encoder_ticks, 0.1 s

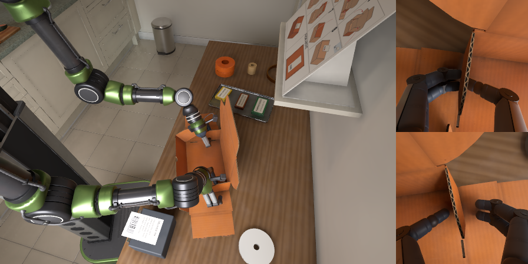R joints -2 -1 88 44 -64 74, 560 -139 15, 46 -1 -89, -6 -100 -2, 43, tips 0 -30 131, 12 30 132, -12 31 134. L joints -7 3 84 42 -63 78, 564 101 7, 41 0 -91, 3 -100 1, 0, tips 0 6 126, 12 -8 129, -12 -9 129. Torso joints 749. Base. Camera 489 -457 812, 2 60 -80, 99 -9 -4
2026,2041,3048,2549,1323,2889,43,0,-30,131,12,30,132,-12,31,134,1967,2078,3002,2526,1327,2939,0,0,6,126,12,-8,129,-12,-9,129,749,0,0,2048

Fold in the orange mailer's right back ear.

2028,2043,3046,2549,1322,2888,50,0,-34,131,12,33,132,-12,33,132,1969,2082,2980,2536,1336,2928,0,0,-3,122,12,0,125,-12,0,125,749,0,0,2048
